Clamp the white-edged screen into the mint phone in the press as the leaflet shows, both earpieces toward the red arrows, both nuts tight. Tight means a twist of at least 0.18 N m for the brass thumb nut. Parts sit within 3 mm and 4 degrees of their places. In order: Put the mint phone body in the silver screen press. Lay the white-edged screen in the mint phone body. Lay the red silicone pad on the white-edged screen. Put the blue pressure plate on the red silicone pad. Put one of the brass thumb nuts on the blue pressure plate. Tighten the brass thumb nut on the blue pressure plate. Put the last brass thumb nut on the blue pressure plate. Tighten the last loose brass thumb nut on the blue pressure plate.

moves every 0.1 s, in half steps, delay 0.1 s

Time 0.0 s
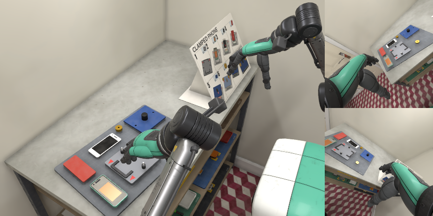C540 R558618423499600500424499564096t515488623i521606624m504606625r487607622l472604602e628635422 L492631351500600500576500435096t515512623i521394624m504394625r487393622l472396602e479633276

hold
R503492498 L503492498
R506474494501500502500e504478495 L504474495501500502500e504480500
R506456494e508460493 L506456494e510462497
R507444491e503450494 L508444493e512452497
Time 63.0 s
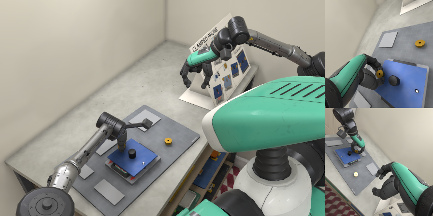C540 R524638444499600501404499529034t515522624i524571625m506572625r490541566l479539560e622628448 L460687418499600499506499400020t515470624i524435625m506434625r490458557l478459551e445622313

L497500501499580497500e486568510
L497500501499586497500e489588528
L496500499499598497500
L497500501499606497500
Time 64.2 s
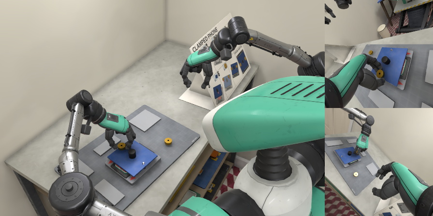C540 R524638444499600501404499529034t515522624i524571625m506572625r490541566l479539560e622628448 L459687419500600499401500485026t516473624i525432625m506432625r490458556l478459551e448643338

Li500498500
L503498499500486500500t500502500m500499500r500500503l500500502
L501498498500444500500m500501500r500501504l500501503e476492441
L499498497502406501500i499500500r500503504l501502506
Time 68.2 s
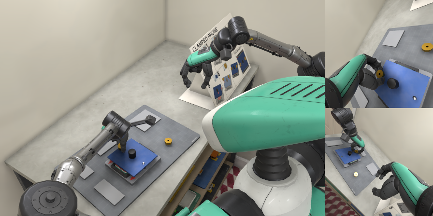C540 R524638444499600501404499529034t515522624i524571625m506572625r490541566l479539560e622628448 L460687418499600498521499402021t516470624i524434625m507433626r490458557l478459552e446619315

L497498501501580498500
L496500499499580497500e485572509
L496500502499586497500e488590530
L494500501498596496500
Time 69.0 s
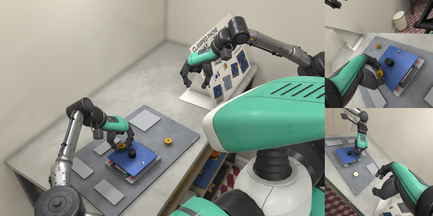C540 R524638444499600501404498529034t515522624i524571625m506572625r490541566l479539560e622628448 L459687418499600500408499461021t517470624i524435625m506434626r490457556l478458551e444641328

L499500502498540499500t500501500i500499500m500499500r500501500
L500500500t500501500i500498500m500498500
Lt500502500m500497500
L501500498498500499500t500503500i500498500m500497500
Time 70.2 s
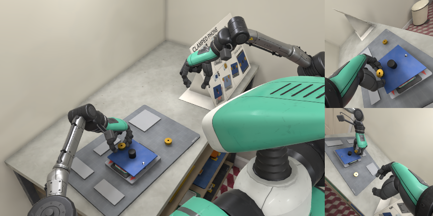C540 R523637444499600501404499529034t515522624i524571625m506572625r490541566l479539560e622628448 L459687418499600498436498423032t515477624i524430625m506429626r490459563l479460557e442640322

L503498499503406499500i499499500r500500502e498466456
L502498501503410499500
L503498499502412501500l501500501
L503498499502410501500
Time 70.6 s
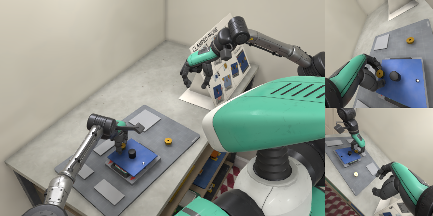C540 R524638444499600501404499529034t515522624i524571625m506572625r490541566l479539560e622628448 L460687418500600499500499400032t515477624i523429625m507430626r490460566l478460558e442633312

L502498501500404500500
L502498501499398502500
L501500503499392502500
L501500503499388502500
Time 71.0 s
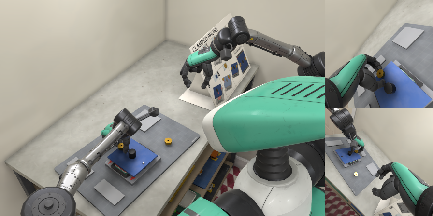C540 R524638444499600501404499529034t515522624i524571625m506572625r490541566l479539560e622628448 L460687418501600499566499425032t515477624i523429625m507430626r490460566l479460559e443629319

L502500501499386502500e537488601
L502498501498384503500
L503498502496386502500e559480600
L504500501497386501500e574450591
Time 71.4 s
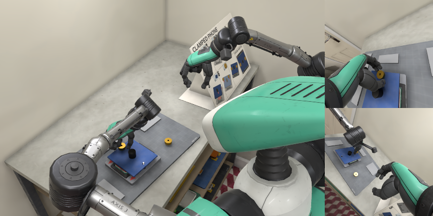C540 R524638444499600501404499529034t515522624i524571625m506572625r490541566l479539560e622628448 L460687419501600500600499500032t515477624i523429625m507430626r490460566l479460559e450627339

L502496501497386501500e579444580
L499494502499386502500t500497500i500504500m500504500e568482568
L501496503500386500500t500495500i500505500m500506500
L500500500498396499500i500505500m500506500e537530546
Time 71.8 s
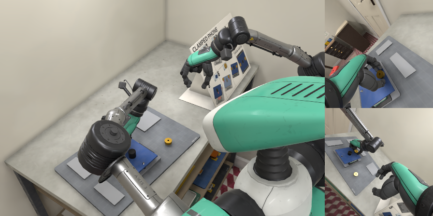C540 R524638444499600501404499529034t515522624i524571625m506572625r490541566l479539560e622628448 L459687419500600500566500575029t515475624i523431626m507432626r490460566l479460559e464619356

L500500500498438499500t500496500i500504500m500501499
L502498501500490500500t500499500i500501500m500503499
L504500498500548500500t500495499i500503499m499506498r500500498l500500499e494472484
L503500499500590500500t500494498m499506498r500500497l500500497
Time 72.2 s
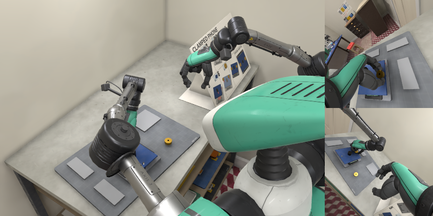C540 R524638444499600501404499529034t515522624i524571625m506572625r490541566l479539560e622628448 L459687419500600499546501589023t515472624i524434626m507434626r490460566l479460559e468621361

L501498498500608500500t500493498i499504499
L501498498500610500500t500492498i499505499m500505498r500500497l501500498e466458442
L501498498500610500500t500491498r500500497l501499498
L501498498498610499500l500499498
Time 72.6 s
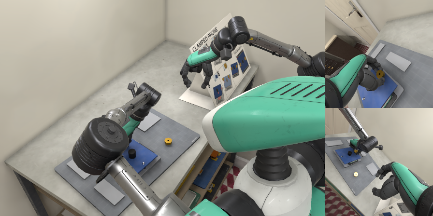C540 R524637444499600501404498529034t515522624i524571625m506572625r490541566l479539560e622628448 L460687419500600499593500537021t516471624i523435625m506435625r490460562l479460556e464614352

L501498498498610499500r500500497l500500498
L499498497501610498500l500500498
L499498497501608498500r500499497l500500498e452508405
L499498497500608500500
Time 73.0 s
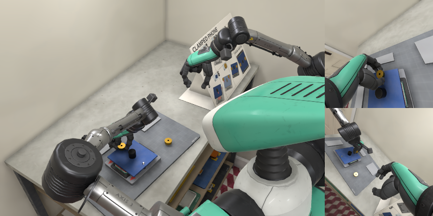C540 R524638444499600501404499529034t515522624i524571625m506572625r490541566l479539560e622628448 L460687418501600498590499456021t516471624i523435626m506435625r490460559l479460553e454612335

L499498497500606500500e465526415
L499498497501604498500i499505498r499499498l500499499
L498498499501594498500
L498498499502584497500e484534466
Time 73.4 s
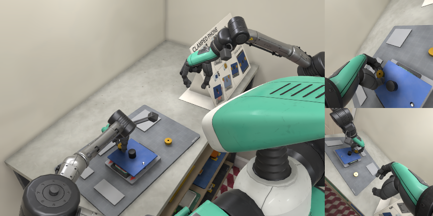C540 R523638444499600501404499529034t515522624i524571625m506572625r490541566l479539560e622628448 L460687418499600499525499403021t516470624i523435625m506435625r490458557l478459552e445619315

L498498499499582497500t499492498r500498499l500499499
L497500501499582497500e482570498
L497500501499582497500e482588512
L496500499499590497500e491582535
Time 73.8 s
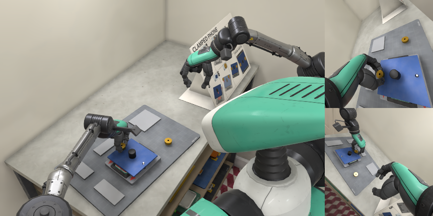C540 R524638444499600501404499529034t515522624i524571625m506572625r490541566l479539560e622629448 L460687418499600499465499406021t516471624i523435625m506435625r490457556l478458551e442632314

L497500501499602497500
L499502502499610497500
L499500502499610497500t498493498e525518600
L500500500499588497500t499497499i500502499m500502499
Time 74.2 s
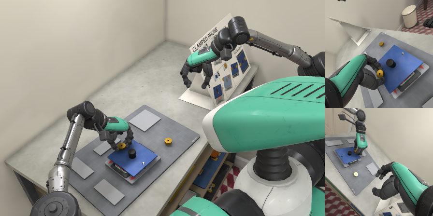C540 R524638444499600501404499529034t515522624i524571625m506572625r490541566l479539560e622628448 L459688419499600500414499449021t516470624i523434625m506435625r490457556l478458551e443641324

L500500500498560499500t500501500i500499500m500499500
L500498500497532501500t500501500
L500498500497512501500t500502500i500498500m500498500
Lt500502500i500498500m500498500
